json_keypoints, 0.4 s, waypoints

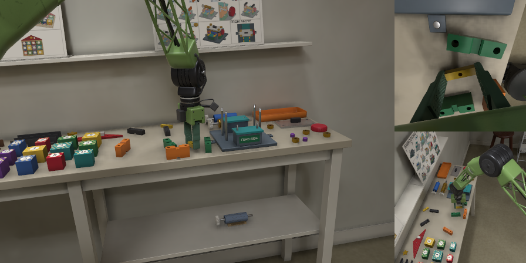R 931 18 12, 0 0 -100, -67 -74 0, 51. Base. Camera 50 -381 382, 87 38 -32, 38 -92 -5
{"arm": {"points": [931.7, 17.4, 131.7, 955.1, 44.2, 11.7, 907.4, -8.6, 11.7]}, "base": [0.0, 0.0, 0.000]}

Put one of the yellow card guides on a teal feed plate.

{"arm": {"points": [933.1, -39.2, 187.3, 955.6, -18.1, 67.3, 910.4, -59.9, 67.3]}}
